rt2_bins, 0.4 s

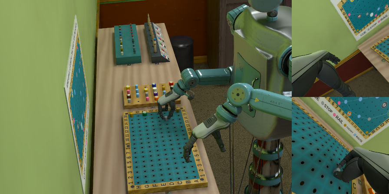R 358 -312 44, 6 -1 -100, 97 -25 6, 3, tips 15 34 124, 16 59 126, 7 44 64. L 416 344 328, 0 0 -100, -100 0 0, 96, tips 15 12 123, 21 -106 124, 4 -106 125. Base. Camera 815 1382 1189, -18 -84 -51, -97 25 -6

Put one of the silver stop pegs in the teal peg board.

0 128 128 127 128 128 128 247 128 121 129 127 135 130 128 128 128 128 128 128 128 128 128 0 128 128 128 128 128 128 128 128 128 128 128 128
